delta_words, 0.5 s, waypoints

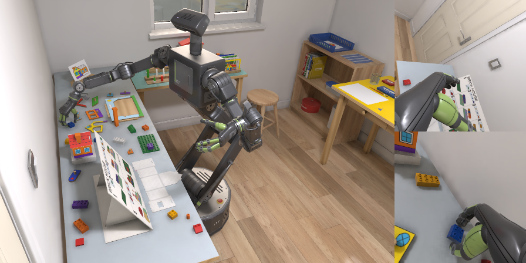R -723 1084 1657, 1 100 0, -65 0 -76, 44, tips 15 17 124, 24 76 125, 6 77 125, -10 40 66, -21 39 59. L 39 722 1058, -99 5 16, 14 -35 93, 96, tips 15 12 123, 21 -106 124, 4 -106 125, -13 -107 122, -28 -104 102. Base. Camera 1109, 2 56 83, 100 -3 0

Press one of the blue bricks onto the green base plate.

R down 4 tipaway 0 close 14t500506500i500491500m500492500r500500500l500500499 L right 0 tipaway 0 B500500500
